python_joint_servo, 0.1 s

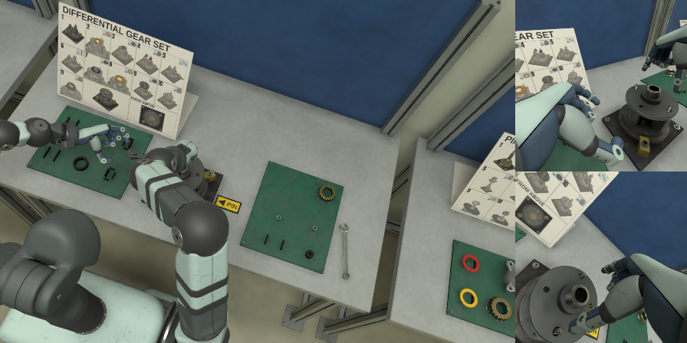R joints 152 -7 48 108 46 -13 30, 484 1 1050, 3 3 -100, 98 -20 2, 59, tips 13 -10 103, 13 86 105, 5 37 63, -8 34 55. L joints 132 75 52 123 28 -13 -25, 455 166 1044, -13 -73 -67, -98 18 0, 39, tips 12 -4 97, 13 -75 98, 6 -36 62, -8 -34 55. Torso joints 715. Base. Camera 33 -221 2039, 45 2 -89, 31 -94 13
right.servo_j([2.658, -0.131, 0.835, 1.884, 0.801, -0.222, 0.523])
right.gripper.move(0.059)
right.move_thumb(0.013, -0.010, 0.103)
right.move_index(0.013, 0.086, 0.105)
right.move_middle(0.005, 0.037, 0.063)
right.move_ring(-0.008, 0.034, 0.055)
left.servo_j([2.300, 1.314, 0.902, 2.153, 0.482, -0.232, -0.444])
left.gripper.move(0.039)
left.move_thumb(0.012, -0.004, 0.097)
left.move_index(0.013, -0.075, 0.098)
left.move_middle(0.006, -0.036, 0.062)
left.move_ring(-0.008, -0.034, 0.055)
torso.move(0.715)
base.move(0.000, 0.000, 0.000)

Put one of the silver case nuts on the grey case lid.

right.servo_j([2.657, -0.129, 0.833, 1.886, 0.800, -0.219, 0.523])
right.gripper.move(0.054)
right.move_thumb(0.012, -0.004, 0.104)
right.move_index(0.012, 0.084, 0.105)
left.move_thumb(0.013, -0.004, 0.097)
left.move_index(0.013, -0.074, 0.098)
